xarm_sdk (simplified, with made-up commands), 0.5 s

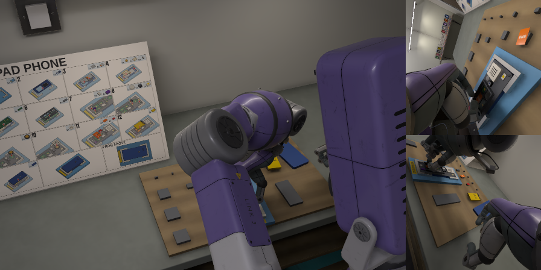R 442 -202 45, 0 0 -100, 86 52 0, 26, tips 16 18 106, 16 76 107, 6 43 74, -10 41 66. L 442 49 32, -52 13 -85, -22 -97 -1, 3, tips 18 -32 107, 18 -57 108, 6 -43 68, -10 -41 61. Base. Camera -103 397 761, 71 -32 -63, -41 -91 0
right.set_servo_cartesian([442.2, -201.9, 44.5, -179.9, 0.1, 121.2])
right.set_gripper_position(231)
right.move_thumb(16.2, 18.3, 106.4)
right.move_index(16.2, 75.6, 107.3)
right.move_middle(6.0, 43.1, 74.2)
right.move_ring(-9.8, 40.5, 66.1)
left.set_servo_cartesian([442.4, 49.0, 31.6, -179.1, 32.3, -12.5])
left.set_gripper_position(25)
left.move_thumb(17.7, -32.2, 107.2)
left.move_index(18.5, -56.8, 108.0)
left.move_middle(6.3, -43.3, 68.3)
left.move_ring(-9.9, -41.2, 60.7)
base.move(0.0, 0.0, 0.0)

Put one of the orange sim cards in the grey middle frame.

right.set_servo_cartesian([442.3, -201.9, 44.5, -179.9, 0.1, 121.2])
right.set_gripper_position(229)
right.move_thumb(16.3, 18.7, 106.0)
right.move_index(16.3, 75.4, 107.3)
right.move_middle(6.0, 43.1, 74.1)
right.move_ring(-9.8, 39.9, 66.7)
left.set_servo_cartesian([442.6, 49.2, 31.3, -179.1, 32.2, -12.5])
left.set_gripper_position(57)
left.move_thumb(17.7, -30.8, 107.2)
left.move_index(17.6, -60.9, 107.6)
left.move_middle(6.2, -43.4, 68.5)
left.move_ring(-9.9, -41.2, 60.9)
base.move(-0.1, -0.1, 0.0)
